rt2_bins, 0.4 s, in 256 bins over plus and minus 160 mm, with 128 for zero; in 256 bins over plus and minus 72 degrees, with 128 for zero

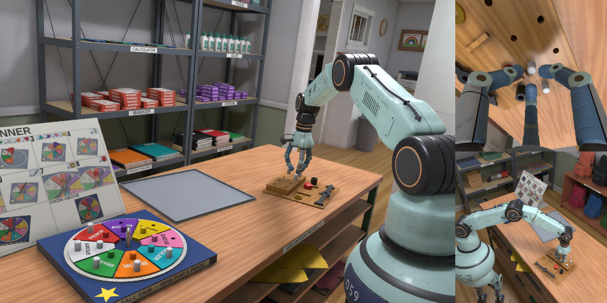R -55 -664 73, 0 0 -100, -25 -97 0, 24, tips 0 -20 147, 17 10 146, -17 10 147. Base. Camera 570 582 502, -26 -93 -27, -97 24 10

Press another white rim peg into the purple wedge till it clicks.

0 128 128 116 128 128 128 212 128 128 128 128 128 128 128 128 128 128 128 128
